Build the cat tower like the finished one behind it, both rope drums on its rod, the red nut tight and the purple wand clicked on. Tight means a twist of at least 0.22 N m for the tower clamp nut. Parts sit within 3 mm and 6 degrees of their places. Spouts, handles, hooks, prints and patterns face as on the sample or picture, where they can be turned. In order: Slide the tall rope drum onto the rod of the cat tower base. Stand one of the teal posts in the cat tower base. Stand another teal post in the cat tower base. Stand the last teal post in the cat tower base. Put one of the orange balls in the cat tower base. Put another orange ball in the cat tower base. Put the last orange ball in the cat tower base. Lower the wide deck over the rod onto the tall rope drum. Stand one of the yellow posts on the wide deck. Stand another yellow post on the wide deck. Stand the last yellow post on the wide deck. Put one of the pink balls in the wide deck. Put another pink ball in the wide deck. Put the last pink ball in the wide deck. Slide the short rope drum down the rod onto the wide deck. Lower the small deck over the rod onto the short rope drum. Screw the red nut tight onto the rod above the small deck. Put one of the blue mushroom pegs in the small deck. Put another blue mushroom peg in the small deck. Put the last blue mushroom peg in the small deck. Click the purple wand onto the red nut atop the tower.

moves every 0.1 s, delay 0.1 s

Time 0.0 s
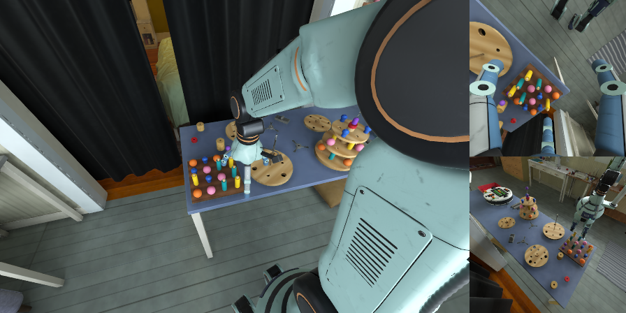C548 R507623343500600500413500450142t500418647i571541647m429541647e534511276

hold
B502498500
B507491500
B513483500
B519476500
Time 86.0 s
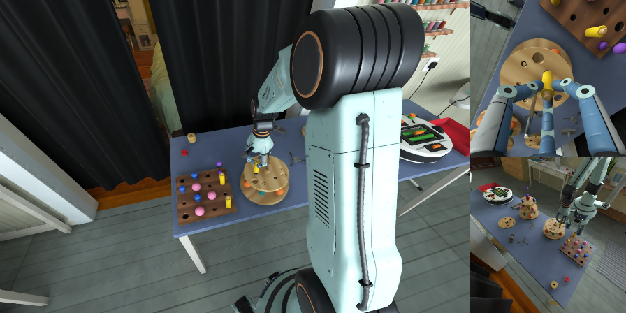C548 R522645372500600501467499594016t500484646i514508646m486508646e531524307

R500509500
R500508500
hold
R500501500
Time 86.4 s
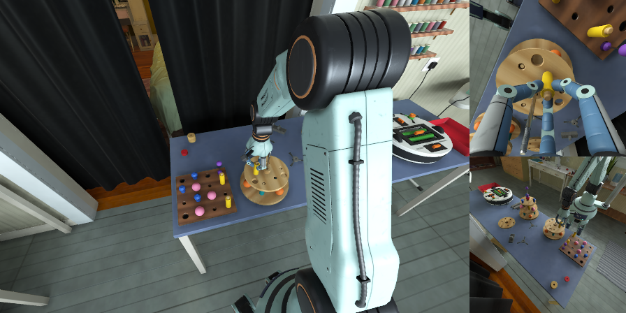C548 R522649372500600501467499594016t500484646i514508646m486508646e530526309

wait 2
Rt500506497i492495496m508495496
Rt500501500i499500500m501500500
Rt500498500i502501500m498501500
Rt500496500i504502500m497502500
Rt500492500i507504500m493504500
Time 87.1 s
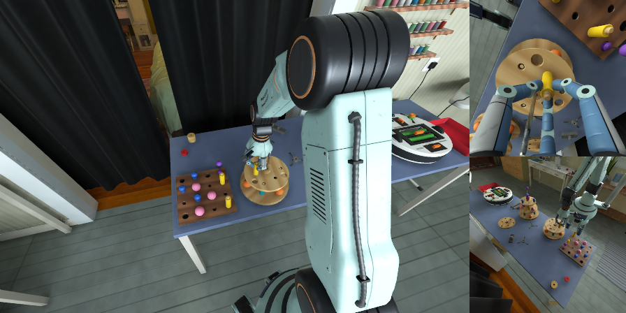C548 R522649372500600501467499594018t500483646i515509647m485509647e530526309

Rt500492500i507504500
Rt500496500i504503500
Rm498501500
R500493500
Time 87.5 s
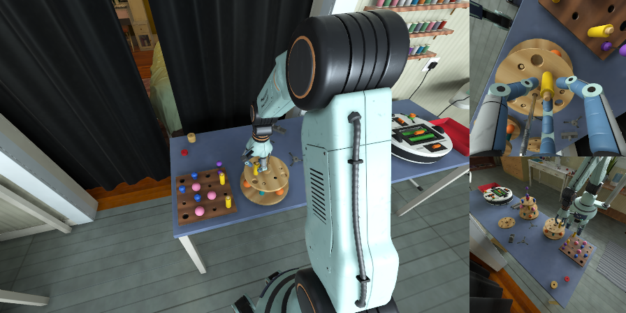C548 R522649372500600501467499594033t500475646i521512646m479513647e530526309

R500481500
R493476494
R483479484
R472491474t500499500i501500500m499500500
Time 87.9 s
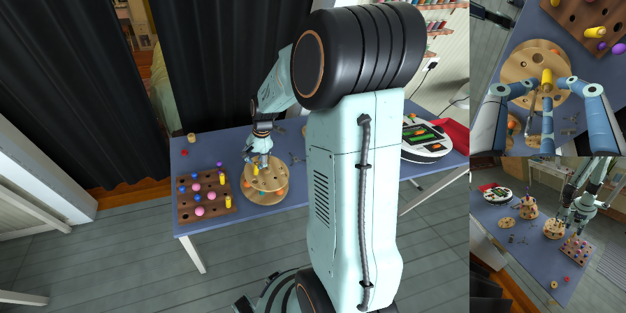C548 R520642371499600501467499594034t500475646i521513646m478513647e530523305

R465505468
R462515465
R462518464
R465523467499499501500
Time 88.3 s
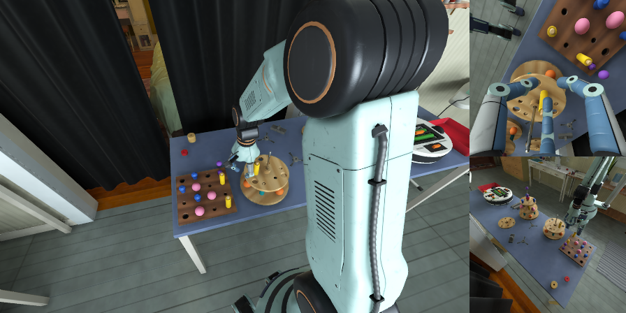C548 R506643358500600501467499594035t500474646i522513646m478513647e526520298

R470532472
R479536481
R490532491
R497521496
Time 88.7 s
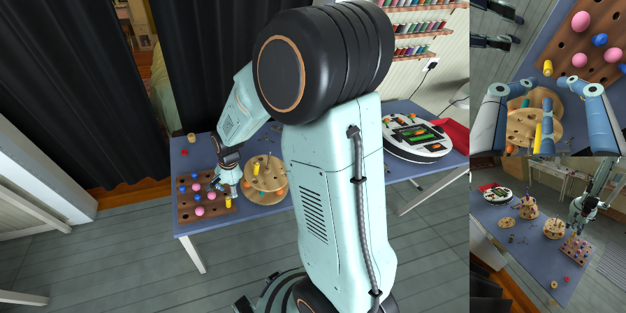C548 R493656346500600500466499594035t500474646i522513646m477513647e519523300

R499509499
hold
hold
R501505500
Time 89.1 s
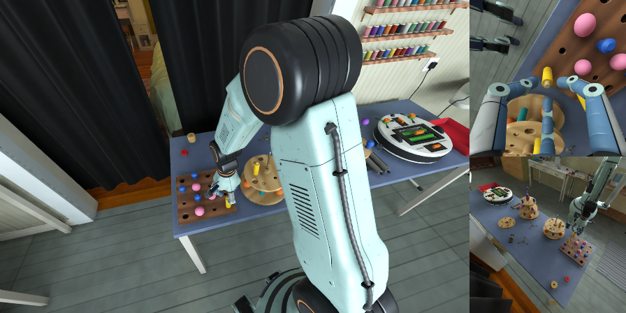C548 R492662345499600500466499594035t500474646i522513646m477513647e516526304

R501511500
R500513500
R500513500501500499500
R500512500
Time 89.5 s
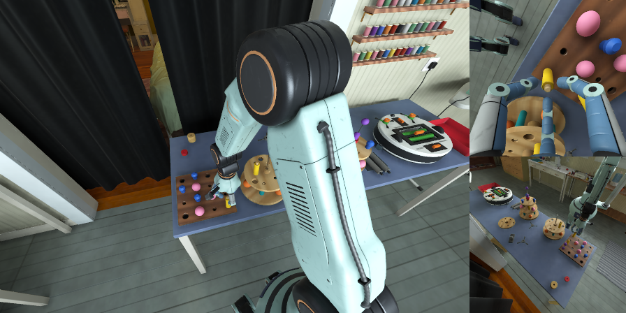C548 R492665345499600500466500594035t500474646i522513646m477513647e515528306

R500510500500500500500
R500506500
hold
R500500500
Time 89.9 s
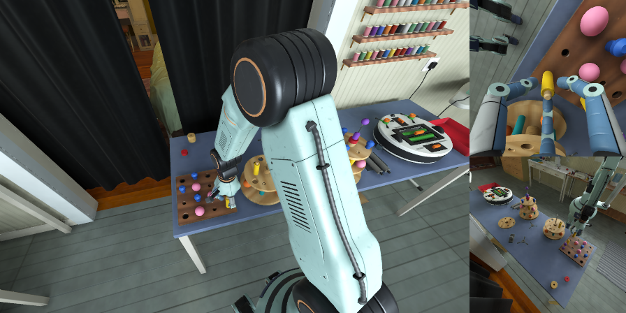C548 R492670345500600501466499594035t500474646i522513646m477513647e513531308

Rt500504500i496498500m505498500
hold
Rt500504500i496498500m505497500
Rt500504500i496498500m505497500
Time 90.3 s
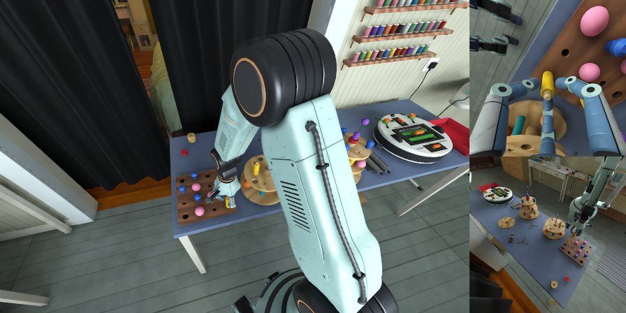C548 R492670345500600501466499594028t500478646i519511647m481511647e513531308

Rt500504500i496498500m505497500
Rt500504500i496498500m505497500
Rt500504500i496497500m505497500
Rt500501500i499499500m501499499
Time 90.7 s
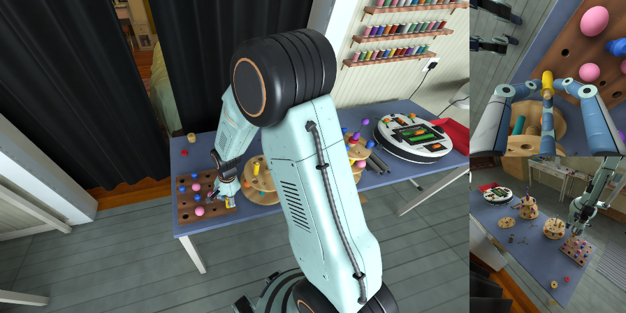C548 R492670345500600501466499594019t500482647i516509647m486508647e513531309

Rt500504498i493496497m507496496
Rt500509495i487493492m513492492
R500499500t500513494i483491490m517490490
R500494500
